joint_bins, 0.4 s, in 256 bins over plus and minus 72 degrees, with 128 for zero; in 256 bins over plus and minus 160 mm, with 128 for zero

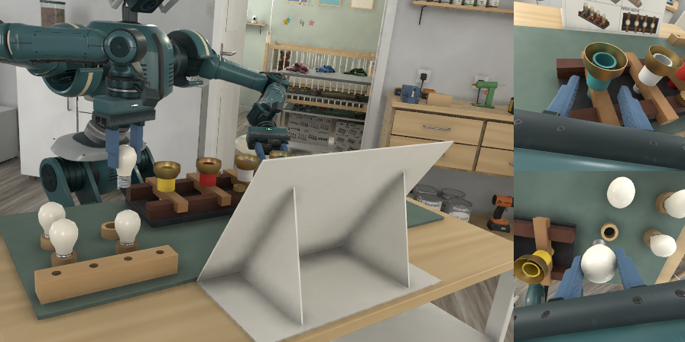R joints 116 67 -109 98 -80 94 -152, 449 -375 162, 0 0 -100, 3 -100 0, 43. L joints 67 55 -89 121 11 -30 66, 505 79 89, 70 -60 -38, -65 -76 0, 56. Torso joints 316. Base. Camera 1149 -979 444, -53 80 -30, 81 57 10

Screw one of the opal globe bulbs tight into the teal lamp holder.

131 107 132 126 138 129 135 77 130 121 125 121 125 129 131 129 128 128 128 128
